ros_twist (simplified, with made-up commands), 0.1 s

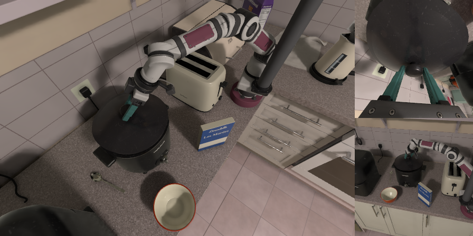R 356 527 283, 48 27 -84, -50 87 0, 48. Camera 51 740 726, 26 -49 -83, -89 -45 -1

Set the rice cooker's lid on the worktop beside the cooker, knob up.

twist: {linear: {x: 0.105, y: -0.182, z: 0.058}, angular: {x: 0.00, y: 0.05, z: -0.26}}
gripper: {position: 0.038}
